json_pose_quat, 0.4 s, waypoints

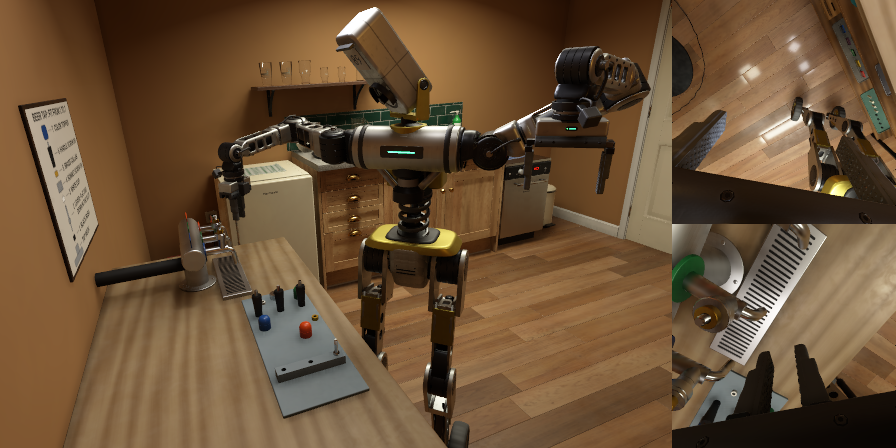R 141 -543 215, -1 -1 -100, -100 -3 1, 22. L 331 374 423, 0 0 -100, 0 -100 0, 110. Base. Camera 1198 307 641, -85 -40 -34, -41 91 -5
{"right": {"position": [0.141, -0.543, 0.215], "rotation": [0.005, 0.716, -0.698, 0.000], "gripper": 0.022}, "left": {"position": [0.331, 0.374, 0.423], "rotation": [0.000, 1.000, 0.000, 0.000], "gripper": 0.110}, "base": [0.000, 0.000, 0.000]}

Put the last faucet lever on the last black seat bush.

{"right": {"position": [0.201, -0.407, 0.180], "rotation": [0.000, 0.713, -0.701, 0.000]}}
